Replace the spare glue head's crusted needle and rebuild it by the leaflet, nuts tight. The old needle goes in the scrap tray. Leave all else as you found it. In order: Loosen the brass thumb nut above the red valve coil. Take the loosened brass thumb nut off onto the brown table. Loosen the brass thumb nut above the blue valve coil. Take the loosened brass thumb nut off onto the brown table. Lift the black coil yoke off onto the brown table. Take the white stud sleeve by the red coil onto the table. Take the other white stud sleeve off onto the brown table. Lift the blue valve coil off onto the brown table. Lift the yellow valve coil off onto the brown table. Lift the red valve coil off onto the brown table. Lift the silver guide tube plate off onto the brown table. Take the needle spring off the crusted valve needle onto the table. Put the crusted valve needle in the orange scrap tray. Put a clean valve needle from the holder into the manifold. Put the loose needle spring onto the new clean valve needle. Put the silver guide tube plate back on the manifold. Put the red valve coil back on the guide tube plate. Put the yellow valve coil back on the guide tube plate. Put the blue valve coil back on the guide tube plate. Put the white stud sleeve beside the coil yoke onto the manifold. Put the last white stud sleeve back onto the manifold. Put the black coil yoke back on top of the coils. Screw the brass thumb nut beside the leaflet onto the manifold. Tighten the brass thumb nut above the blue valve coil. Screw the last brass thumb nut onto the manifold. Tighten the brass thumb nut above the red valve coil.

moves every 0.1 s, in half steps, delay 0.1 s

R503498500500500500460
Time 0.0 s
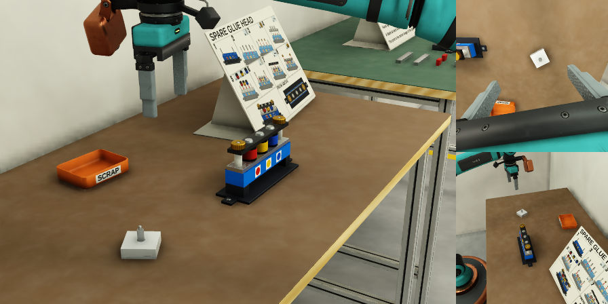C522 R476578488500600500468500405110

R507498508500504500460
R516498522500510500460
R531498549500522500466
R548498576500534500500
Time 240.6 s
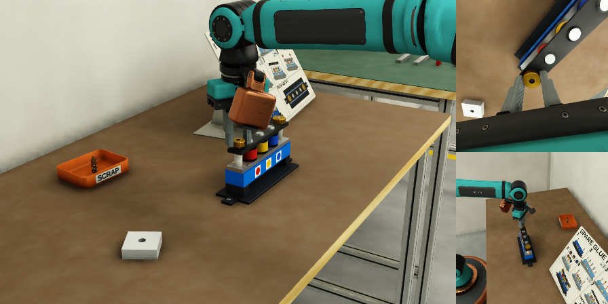C522 R506615538500600500593500537026

R501500498500630500500
R501500498500642500500
R501500498500644500500
R501500498500646500500
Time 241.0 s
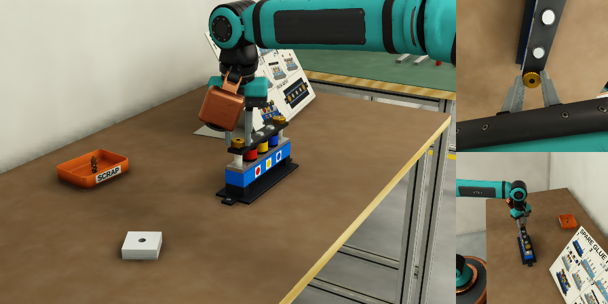C522 R505615538500600500598500479026

R503500500500646500500
R503500500500646500500
R503500500500644500500
R503500500500644500500
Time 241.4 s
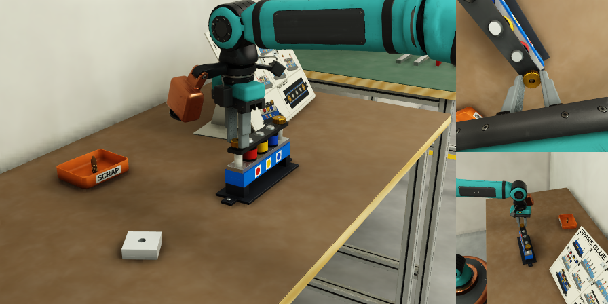C522 R505615538500600500551500414026

R501498498500644500500
R501498498500646500500
R501498498500646500500
R501498498500644500500
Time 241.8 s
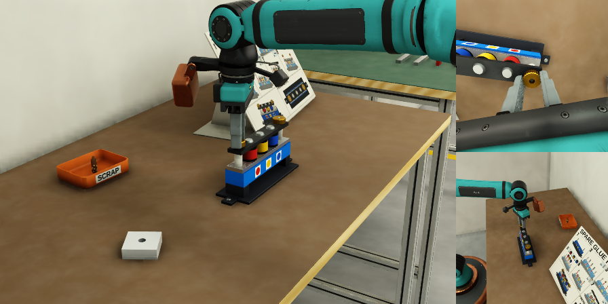C522 R505615538500600500461500408026

R501498498500644500500
R502498497500644500500
R502498497500644500500
R502498497500644500500
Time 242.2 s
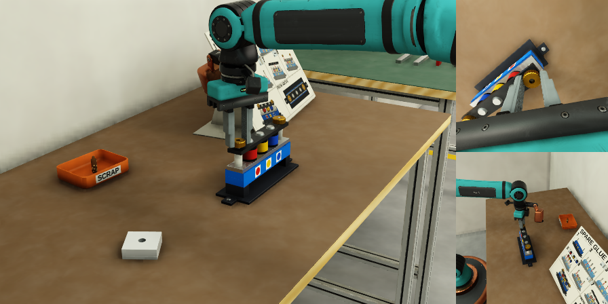C522 R505615538500600500406500467026

R501498498500644500500
R501498498500644500500
R501498498500644500500
R501498498500642500500
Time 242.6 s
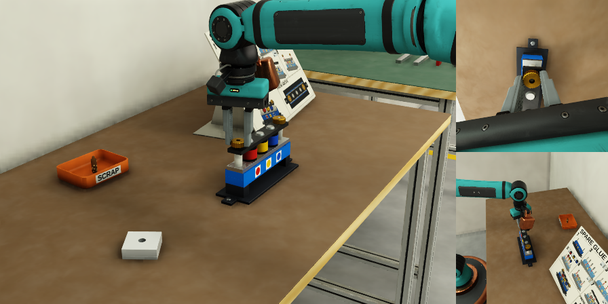C522 R506615538500600500412500547026

R501498498500642500500
R501498498500644500500
R501498498500644500500
R501498498500644500500
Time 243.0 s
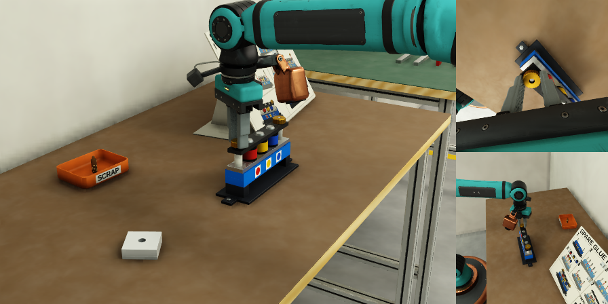C522 R506615538500600500464500593026

R501498498500642500500
R501498498500610500500
R501498498500566500500
hold
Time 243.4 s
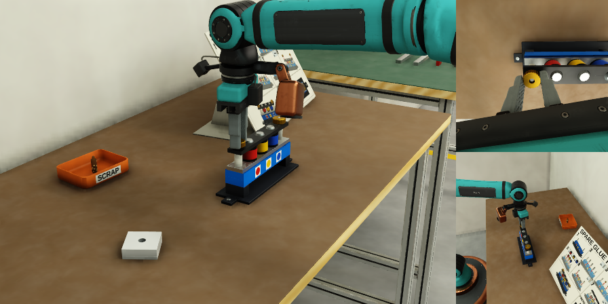C522 R506615538500600500546500589026

hold
hold
hold
R501498498500500500510
R501498498500500500508
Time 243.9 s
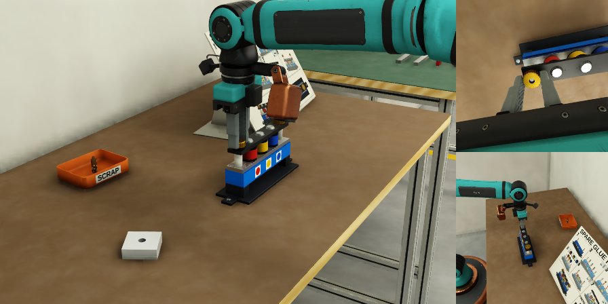C522 R506615538500600500551500586026

hold
R501498498
R501498498502488501500
R501498498502446501500
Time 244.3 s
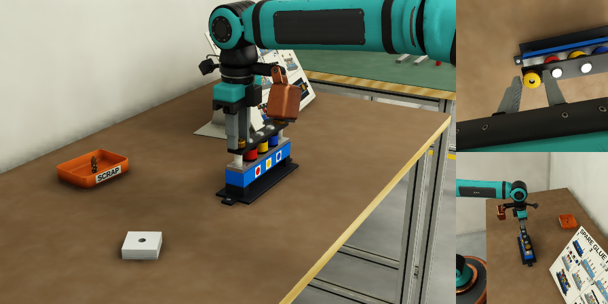C522 R506615538500600500551500586034

R501498498500402500500
R501498498500372500500
R501498498500362500500
R501498498500358500500
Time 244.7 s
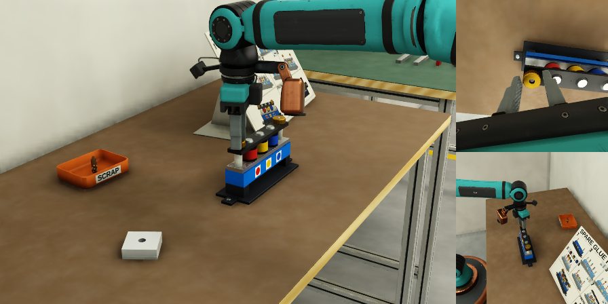C522 R505615538500600500511500599034

R501496498500358500500
R501498498500358500500
R501498498502358501500
R501498498502358501500
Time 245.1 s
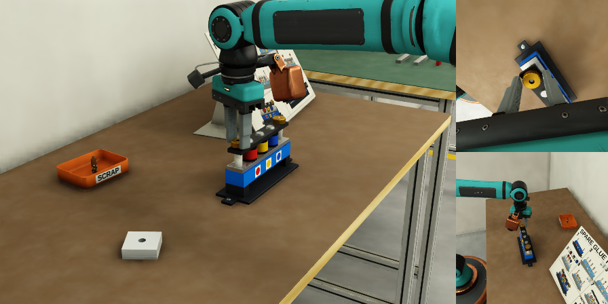C522 R505615538500600499436501577034

R501498498502358501500
R501498498500358500500
R502498497500358500500
R502496497500358500500
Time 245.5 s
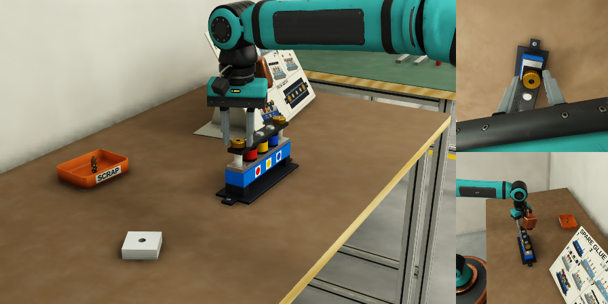C522 R505615538501600500400501495034

R502496497500358503500
R503496500500358503500
R503498500499358502500
R503498500500358500500
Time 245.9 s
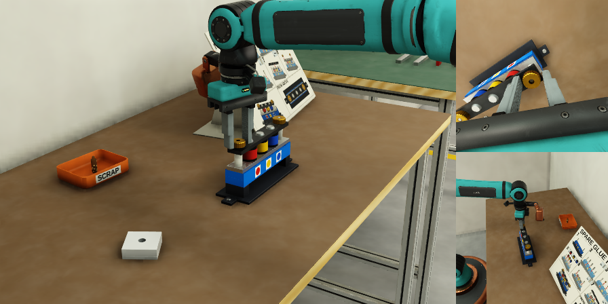C522 R505615538500600500435500424034

R501498498500358500500
R501498498500358500500
R501498498500360500500
R501498498500360500500
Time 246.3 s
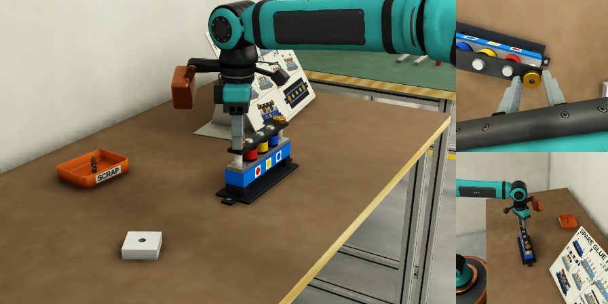C522 R505615538500600500511500401034

R501498498500358500500
R501498498500358500500
R501498498500358500500
R501498498498358499500
